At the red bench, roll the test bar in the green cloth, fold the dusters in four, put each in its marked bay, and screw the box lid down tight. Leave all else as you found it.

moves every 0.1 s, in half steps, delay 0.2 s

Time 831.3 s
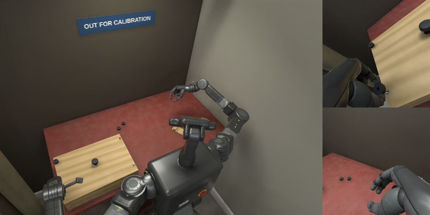C544 R541735515449576460430491571022t515528625i524566625m506566626r490541566l479539560e635719463 L403759359500600500557500418012t515473624i515436625m507455562r490457556l478458550e451702270

L499518503
L500514500
L500512500
hold
L499502503
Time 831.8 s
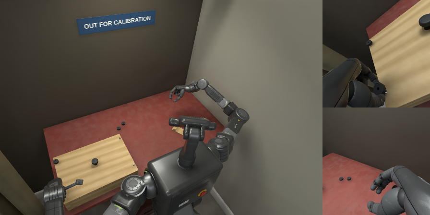C544 R541735515449576460430491571022t515528625i524566625m506566626r490541566l479539560e635719463 L402764359500600500557500418012t515473624i515436625m507455562r490457556l478458550e450702271

hold
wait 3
L500500500502500499500
L500502500
L498504501
L499504503
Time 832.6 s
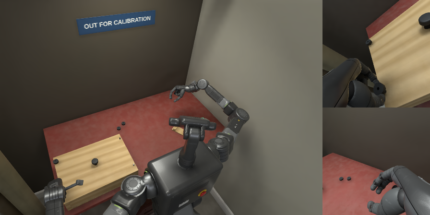C544 R541735515449576460430491571022t515528625i524566625m506566626r490541566l479539560e635719463 L402765360500600500557500418012t515473624i515436625m507455562r490457556l478458550e450702271

L499504503
L501504502
L500504500
hold
L498502501
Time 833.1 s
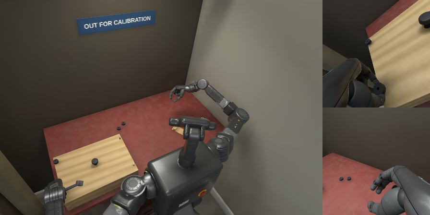C544 R541735515449576460430491571022t515528625i524566625m506566626r490541566l479539560e635719463 L402766360500600501557501418012t515473624i515436625m507455562r490457556l478458550e450702271

L499504503
L499504503
L501504502
hold
L501502502
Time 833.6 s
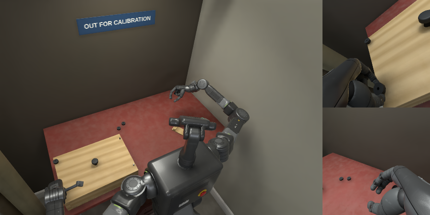C544 R541735515449576460430491571022t515528625i524566625m506566626r490541566l479539560e635719463 L402767360500600501557501418012t515473624i515436625m507455562r490457556l478458550e450702271

hold
hold
hold
Lt500490498
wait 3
Lt501487497i502512497
Lt501497499i501503499m500500501r500500501l500500501
Lt500505500i500495500m500500502r500501502l500501502
Lm500500503r500501503
Lm500500503l501501502
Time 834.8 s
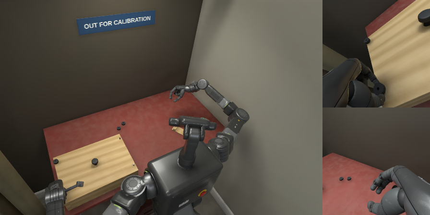C544 R541735514449576460430491571022t515528625i524566625m506566626r490541566l479539560e635719463 L402768360500600501557501418012t515473624i515436625m507455563r490457556l478458551e449702271

Lr500500502
L498498501m500500502
Lt500498500i500502500r500500501l500500501
Lt501493499i501507499r500500501
Lt501486498i502514498m500500501l500500501
Lt501484497i502515497r500500501
